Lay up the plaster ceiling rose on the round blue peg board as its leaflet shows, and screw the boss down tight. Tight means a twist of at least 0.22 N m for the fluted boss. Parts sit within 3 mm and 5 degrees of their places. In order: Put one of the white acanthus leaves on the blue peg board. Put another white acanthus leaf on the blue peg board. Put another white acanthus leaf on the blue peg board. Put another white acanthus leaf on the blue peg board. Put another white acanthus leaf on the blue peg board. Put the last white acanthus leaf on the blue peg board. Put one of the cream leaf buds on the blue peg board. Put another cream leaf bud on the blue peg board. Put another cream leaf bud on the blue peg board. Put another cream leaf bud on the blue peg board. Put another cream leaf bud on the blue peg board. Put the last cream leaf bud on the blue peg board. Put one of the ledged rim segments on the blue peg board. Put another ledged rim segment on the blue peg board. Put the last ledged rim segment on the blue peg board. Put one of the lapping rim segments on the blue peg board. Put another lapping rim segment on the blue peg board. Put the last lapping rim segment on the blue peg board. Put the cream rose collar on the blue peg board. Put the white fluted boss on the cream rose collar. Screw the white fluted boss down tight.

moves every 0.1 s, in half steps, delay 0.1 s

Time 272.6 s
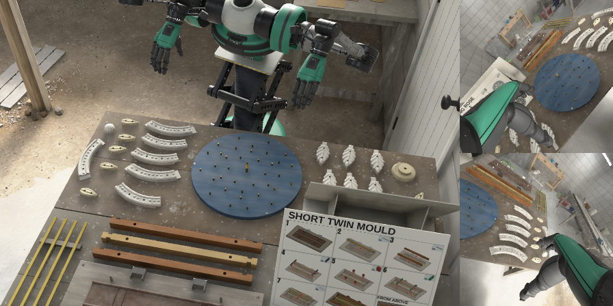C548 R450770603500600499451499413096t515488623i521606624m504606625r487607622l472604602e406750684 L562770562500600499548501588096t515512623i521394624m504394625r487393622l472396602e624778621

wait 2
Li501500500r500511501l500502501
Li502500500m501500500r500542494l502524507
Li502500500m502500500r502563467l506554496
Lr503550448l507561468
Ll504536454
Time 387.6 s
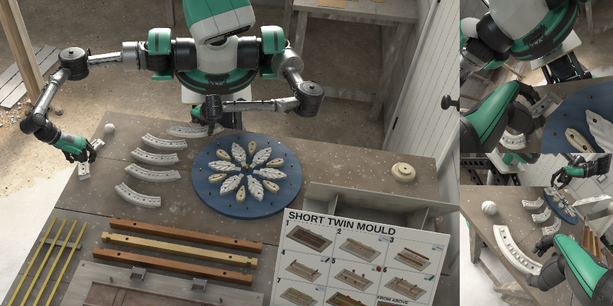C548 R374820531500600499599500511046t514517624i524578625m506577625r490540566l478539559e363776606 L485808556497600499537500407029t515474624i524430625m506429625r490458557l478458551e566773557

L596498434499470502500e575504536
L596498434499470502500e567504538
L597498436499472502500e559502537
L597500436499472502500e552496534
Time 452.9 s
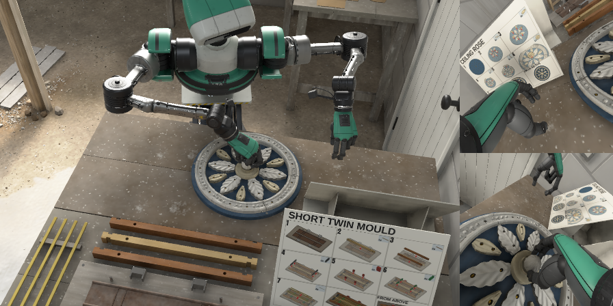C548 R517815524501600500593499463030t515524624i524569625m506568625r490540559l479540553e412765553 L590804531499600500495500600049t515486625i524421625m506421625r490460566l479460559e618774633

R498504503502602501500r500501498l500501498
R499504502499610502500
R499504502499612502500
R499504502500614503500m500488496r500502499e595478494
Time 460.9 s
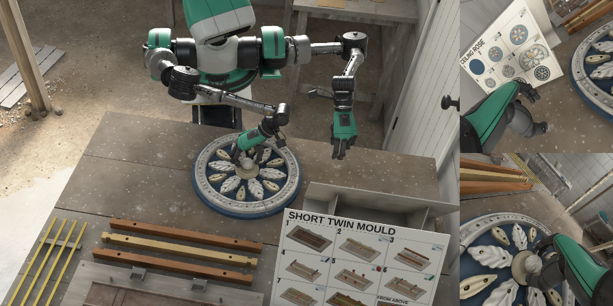C548 R518815525501600499400501491047t515516624i524577625m506579625r490542559l478541554e465758558 L590804531500600500495500600049t515486625i524421625m506421625r490460566l479460559e618774633

R499500502500468500500r500500504l500500503e478502489
R499500502500440500500r500500502l500500502e461508479
R500500500500414500500r500500502e440508474
R500500500500396500500
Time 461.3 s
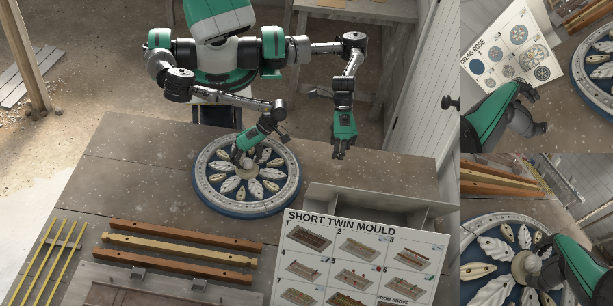C548 R518815525501600499407501463048t515515624i524578625m506579625r490541565l478540558e461758556 L590804531499600500495500600049t515486625i524421625m506421625r490460566l479460559e618774633

R500498500500390500500l501500501
R499498502500390500500
R498498503500390500500l500499501e403502485
R497498500500390500500l500499501
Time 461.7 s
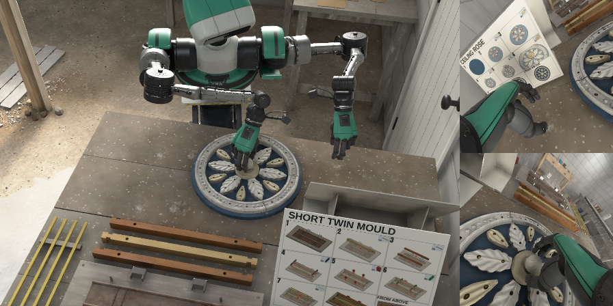C548 R518815525501600499458500409048t515515624i524578625m506579625r490541566l479540559e446756552 L590804531499600500495500600049t515486625i524421625m506421625r490460566l479460559e618774633

R497500500500390500500
R498500499501390498500
R500500500501390498500e405524506
R500498500501392498500
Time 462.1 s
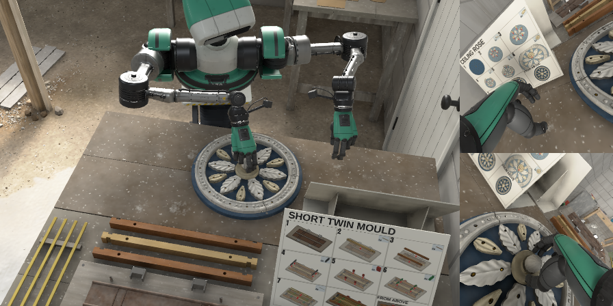C548 R518815525500600500534499406048t515515624i524578625m506579625r490541566l478539560e425759551 L590804531499600500495500600049t515486625i524421625m506421625r490460566l479460559e618774633

R498498499501394498500
R500500497501398498500
R500500497500402497500e477538501
R500500497501404498500
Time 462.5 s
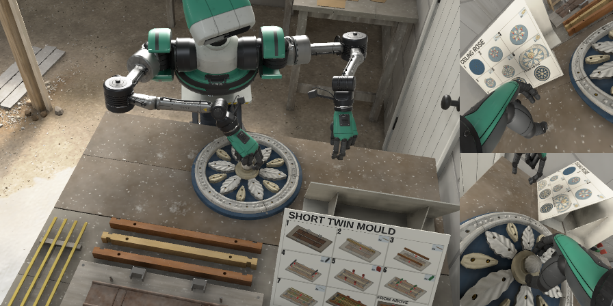C548 R517815525500600499588500452048t515515624i524578625m506579625r490541566l478539560e413766552 L590804531500600500495500600049t515486625i524421625m506421625r490460566l479460559e618774633

R500500497501400498500
R501502498503396500500t500502500i499499500m500498500
R501502498502392501500t500505500i499496500m500495500
R503500500502392501500e588524484
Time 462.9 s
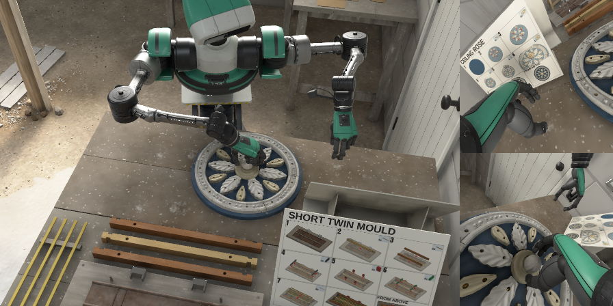C548 R517815524500600498598500520047t515516624i524577625m506578625r490541566l478539560e416775550 L590804531500600500495500600049t515486625i524421625m506421625r490460566l479460559e618774633

R502500501500400500500t500504500i500496500m500495500
R502498501500414500500t500504500i500497500m500495500
R502498501502446501500i500497500m500495500
R500500503502476501500t500503500i500497500m500495500
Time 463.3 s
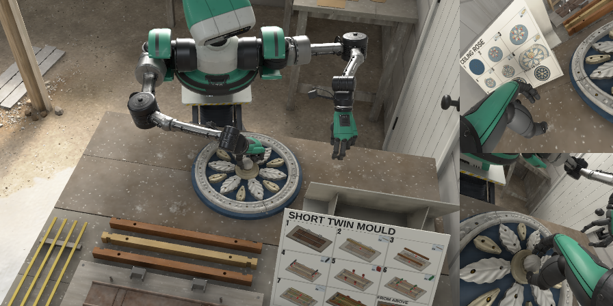C548 R517815524502600498566500575035t515521624i523572625m506571625r490541566l478539560e432779548 L590804531500600500495500600049t515486625i524421625m506421625r490460566l479460559e618774633

R499500502t500499500i500497500m500495500
Ri500497500m501500500
Rt500502499i500501500m500499499
R498500499500508503500t500511498i500497499m500495498r500500498l501500498
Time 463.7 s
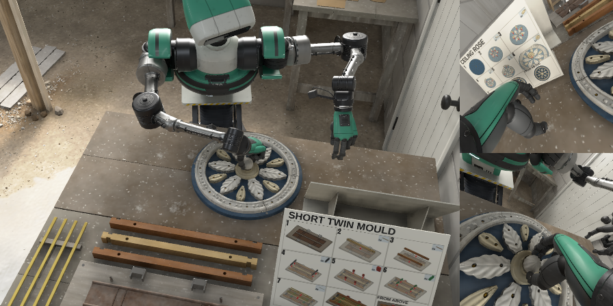C548 R518815525501600499562500578034t515520624i524570625m506569626r490541566l478539560e436779548 L590804531500600500495500600049t515486625i524421625m506421625r490460566l479460559e618774633

R496502499502526501500t501519496i499493498m499491497r500500497e473496500
R496502499502552501500t502521495i499490498m500489496l501500497
R496502499500582500500r500500497l501500497
R497502500500602500500m500488496r500500497e404488510
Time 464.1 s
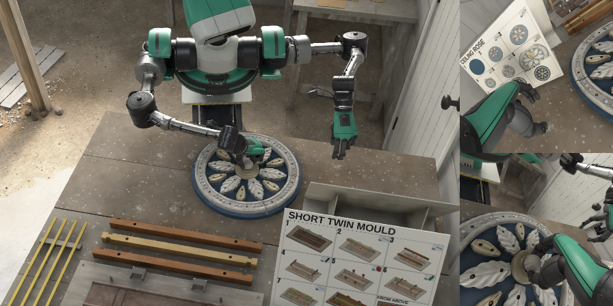C548 R517816524500600499584501554030t514524624i524569625m507568625r490540563l479539557e427778548 L590804531499600500495500600049t515486625i524421625m506421625r490460566l479460559e618774634

R496502502500612500500r500500497l500500498
R496502502501610498500r500500497l500500498
R496502502501606498500e451446517
R498502503501600498500r500501497l500501498
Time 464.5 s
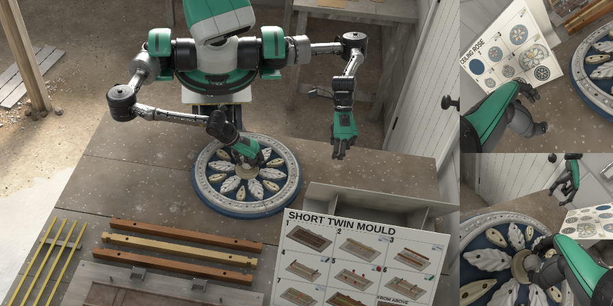C548 R517815524500600500600500491030t514524624i524569625m506568625r490540560l479539554e415774551 L590804531499600500495500600049t515486625i524421625m506421625r490460566l479460559e618774633

R498502503500598500500e497452508
R498502503500598500500e516478499
R499502504499604502500t504518496r500501499l500501499
R500504503499610502500
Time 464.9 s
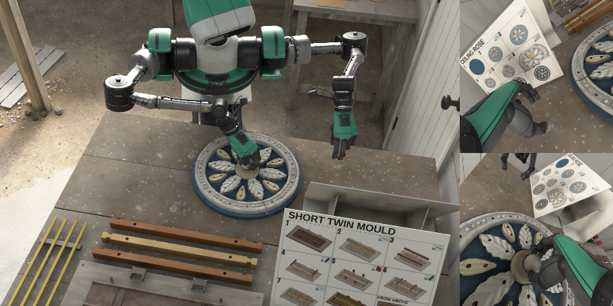C548 R517815524501600500572499430030t514524624i524570625m506568625r490541557l479540552e413765552 L590804531500600500495500600049t515486625i524421625m506421625r490460566l479460559e618774633

R500504503499612502500
R500504503499612502500r499501499l500501499e593476493
R500502503499614502500e606474499
R502502501500614503500e609478506
